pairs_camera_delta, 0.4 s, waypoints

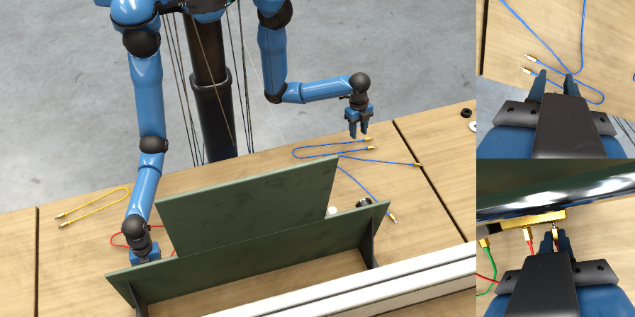R -286 390 1458, 14 80 58, -97 24 -10, 15. L 463 -100 1672, 16 74 65, -91 37 -20, 37. Base. Camera 1473, -6 -57 -82

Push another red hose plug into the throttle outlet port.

R: position x=+3 y=+13 z=-11 rotation rx=-1.7 ry=+0.6 rz=+0.0 grip=-15 | L: position x=+0 y=+1 z=+0 rotation rx=-0.3 ry=+0.1 rz=+0.2 | base forward=+0 left=+0 turn_left=+0.0
